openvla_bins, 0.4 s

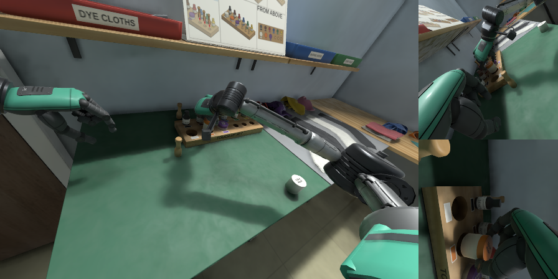R -1 -75 547, 21 28 94, -83 -45 32, 25, tips 15 19 124, 15 73 125, 7 45 63, -10 42 56, -21 42 51. L -257 -15 330, 20 59 79, -81 55 -20, 21, tips 15 -22 124, 15 -71 125, 6 -44 75, -10 -40 66, -22 -39 59. Base. Head -28 20. Camera 1106, 17 -76 -62

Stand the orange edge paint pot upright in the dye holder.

127 133 132 127 128 128 26 128 128 128 128 128 128 128 128 128 128 128 128 128 128 128 128 128 128 128 128 128 55 128 128 128 128 128 128 128 128 128 128 128 128 128 128 128 128 128 128 128 128
